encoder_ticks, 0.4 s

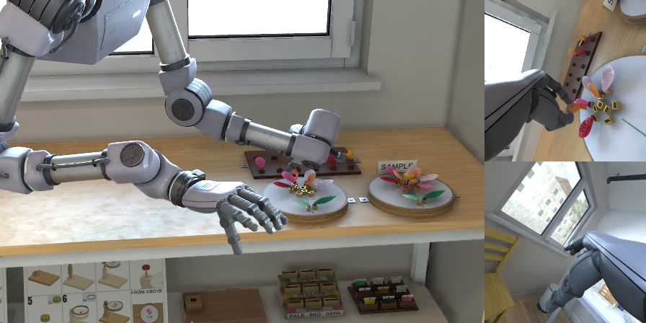R joints -32 2 134 137 28 -134, 406 -236 252, 67 -20 -71, 67 -25 70, 96, tips 15 -12 123, 26 105 124, 5 106 125, -16 106 122, -40 102 103. L joints 10 3 68 -44 -106 80, 347 421 96, -51 12 -85, 2 -99 -15, 7, tips 14 -31 124, 22 -62 125, 5 -45 63, -12 -42 56, -28 -40 51. Torso joints 652. Base. Camera 668 -1424 930, -22 89 -41, 97 25 2
1685,2074,3571,3607,2372,524,96,15,-12,123,26,105,124,5,106,125,-16,106,122,-40,102,103,2165,2084,2820,1552,839,2954,7,14,-31,124,22,-62,125,5,-45,63,-12,-42,56,-28,-40,51,652,0,0,2048

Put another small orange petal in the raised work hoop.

1685,2075,3571,3609,2372,524,96,15,-12,123,26,105,124,5,106,125,-16,106,122,-40,102,103,2171,2082,2781,1559,864,2982,0,17,-42,121,21,-51,122,5,-45,63,-12,-42,56,-27,-40,51,652,0,0,2048
